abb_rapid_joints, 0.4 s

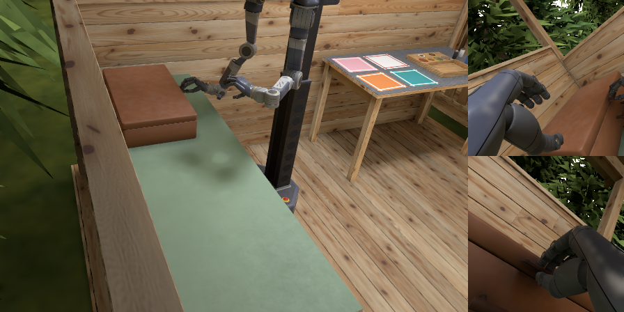R joints -22 10 65 19 -39 85 7, 473 -245 127, 94 -8 -32, 32 -3 95, 5, tips 15 38 124, 21 58 126, 3 58 126, -12 57 122, -27 53 109. L joints 50 7 -12 83 88 -103 -91, 411 195 322, 32 -70 -64, -27 58 -77, 55, tips 15 -12 124, 21 -82 125, 4 -82 125, -12 -82 121, -27 -81 111. Torso joints 829. Base. Camera 1278 1702 1165, -43 -70 -58, -88 47 9
T_ROB_R: MoveAbsJ [-21.7,9.6,64.9,18.9,-38.8,85.1,7.5], vmax, fine, tool0;
T_ROB_R: g_MoveTo 4.7;
T_ROB_R: Set_thumb [15.0,38.1,123.7];
T_ROB_R: Set_index [20.8,57.6,125.8];
T_ROB_R: Set_middle [3.3,58.1,126.0];
T_ROB_R: Set_ring [-12.3,56.8,121.7];
T_ROB_R: Set_little [-27.4,52.7,109.4];
T_ROB_L: MoveAbsJ [49.9,7.1,-12.0,83.2,88.4,-103.3,-90.7], vmax, fine, tool0;
T_ROB_L: g_MoveTo 55.3;
T_ROB_L: Set_thumb [15.0,-11.8,124.4];
T_ROB_L: Set_index [21.0,-81.9,125.2];
T_ROB_L: Set_middle [3.7,-82.2,125.2];
T_ROB_L: Set_ring [-12.4,-82.1,121.5];
T_ROB_L: Set_little [-26.7,-81.4,111.2];
Set_torso [828.7];
Set_base [0.0,0.0,0.0];

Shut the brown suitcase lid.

T_ROB_R: MoveAbsJ [-23.2,8.9,65.1,20.1,-37.3,84.2,8.2], vmax, fine, tool0;
T_ROB_R: g_MoveTo 0.0;
T_ROB_R: Set_thumb [14.4,55.1,116.9];
T_ROB_R: Set_index [20.2,47.7,122.3];
T_ROB_R: Set_middle [3.8,52.1,123.4];
T_ROB_R: Set_ring [-11.5,54.3,120.3];
T_ROB_R: Set_little [-27.2,52.6,109.4];
T_ROB_L: MoveAbsJ [49.7,7.0,-12.0,83.4,88.4,-103.2,-90.6], vmax, fine, tool0;
T_ROB_L: g_MoveTo 55.6;
T_ROB_L: Set_thumb [15.2,-11.4,124.3];
T_ROB_L: Set_index [21.0,-81.7,125.2];
T_ROB_L: Set_middle [3.7,-82.1,124.7];
T_ROB_L: Set_ring [-13.0,-82.4,121.9];
T_ROB_L: Set_little [-27.5,-84.3,109.1];
Set_torso [823.3];
Set_base [0.1,0.0,0.0];
